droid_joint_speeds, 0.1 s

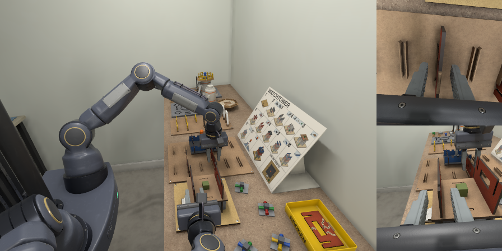R joints 60 66 63 105 4 44 75, 454 -89 123, 6 98 -21, 100 -6 1, 33. L joints 10 56 26 73 -47 66 -64, 584 166 39, 0 0 -100, -100 7 0, 33. Torso joints 537. Base. Camera 391 -558 627, 11 87 -49, 98 -16 -7

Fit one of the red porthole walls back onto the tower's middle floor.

[-0.01, 0.01, -0.01, 0.01, 0.00, -0.02, -0.01, 0.70, 0.01, 0.03, -0.02, 0.00, -0.01, -0.04, 0.00, 0.70, 0.000, 0.000, 0.000, 0.00]
